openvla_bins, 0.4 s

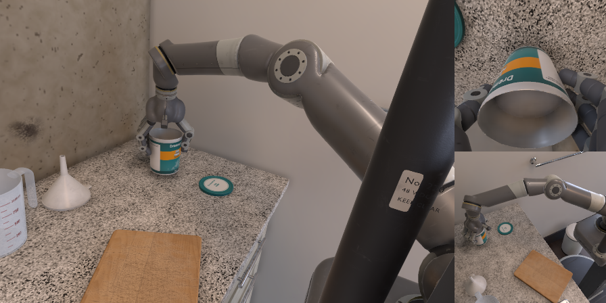R -198 -21 945, -15 79 60, -99 -7 -14, 92, tips 0 -61 175, 30 47 178, 0 54 178, -30 47 178. Camera 494, 13 -90 -41

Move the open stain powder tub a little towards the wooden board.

133 147 74 128 128 128 129 128 128 128 128 128 128 128 128 128 128 128 128
